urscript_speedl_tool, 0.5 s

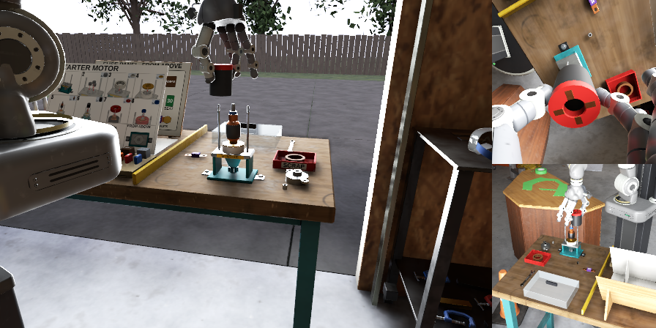R -62 63 846, 0 100 1, 64 -1 77, 50, tips 0 -38 176, 30 94 176, 0 35 178, -30 95 176. Base. Camera 329, 0 34 94, 100 -1 0

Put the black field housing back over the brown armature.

speedl(in_tool([-0.069, 0.006, 0.028, 0.01, -0.01, -0.23]), a=5)
rq_move(195)
set_thumb([0.000, 0.000, 0.000])
set_index([0.000, 0.000, 0.000])
set_middle([0.000, 0.000, 0.000])
set_ring([0.000, 0.000, 0.000])
set_base([0.000, 0.000, 0.000])
